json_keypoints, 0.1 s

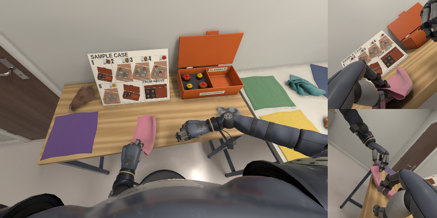R 310 -130 919, 0 50 -87, -1 87 50, 28, tips 15 25 124, 24 69 125, 6 68 125, -10 40 66, -21 39 60. L 307 76 914, 61 -15 -78, -76 19 -63, 0, tips 15 -37 126, 24 -49 125, 6 -50 127, -11 -43 56, -22 -42 51. Base. Head -8 58. Camera 118 -10 1525, 52 -7 -85, -14 -99 0
{"right": {"points": [310.4, -190.1, 1022.4, 310.1, -150.9, 906.4, 309.7, -109.0, 930.7], "thumb": [15.2, 25.0, 124.0], "index": [23.6, 68.6, 125.1], "middle": [6.2, 68.4, 124.9], "ring": [-9.8, 40.0, 65.9], "little": [-21.0, 38.7, 59.7]}, "left": {"points": [234.7, 94.6, 1007.7, 299.9, 77.9, 907.8, 315.0, 74.1, 920.3], "thumb": [14.9, -36.5, 125.5], "index": [23.6, -49.2, 125.4], "middle": [6.5, -49.9, 126.5], "ring": [-10.5, -43.4, 55.7], "little": [-22.0, -41.7, 51.1]}, "base": [0.0, 0.0, 0.000], "head": [-0.139, 1.013]}

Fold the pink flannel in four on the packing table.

{"right": {"points": [310.5, -190.2, 1022.6, 310.2, -151.0, 906.6, 309.8, -109.2, 930.8], "thumb": [15.2, 25.2, 124.0], "index": [23.5, 68.7, 125.3], "middle": [6.1, 68.8, 125.1], "ring": [-9.9, 39.9, 65.8], "little": [-20.7, 38.6, 59.8]}, "left": {"points": [234.6, 93.0, 1009.6, 299.6, 75.8, 909.8, 314.7, 71.8, 922.3], "thumb": [20.2, -75.5, 105.8], "index": [18.2, -31.0, 116.7], "middle": [3.9, -30.9, 114.6], "ring": [-10.3, -43.1, 55.7], "little": [-21.6, -41.6, 51.2]}}
